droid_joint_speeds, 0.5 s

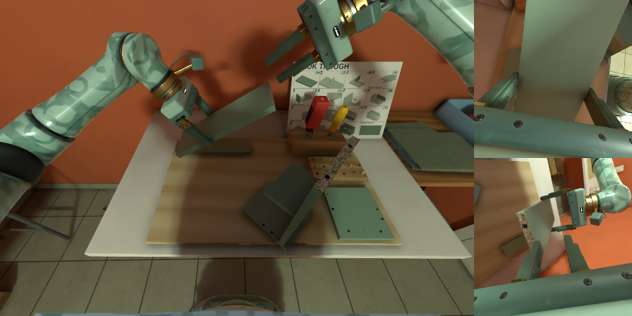R joints 95 39 -63 89 -88 91 25, 520 -80 395, -1 77 -64, 0 64 77, 35. L joints 76 33 -56 94 -120 102 114, 518 77 244, 0 -56 -83, -100 0 0, 100. Torso joints 324. Base. Head 0 50. Camera 149 0 556, 64 0 -77, 0 -100 0

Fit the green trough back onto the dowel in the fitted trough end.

[0.00, 0.00, 0.00, 0.00, 0.00, 0.00, 0.00, 0.68, -0.02, 0.02, 0.16, 0.03, 0.14, -0.03, 0.02, 0.19, 0.000, 0.000, 0.000, 0.000, 0.00, 0.00]
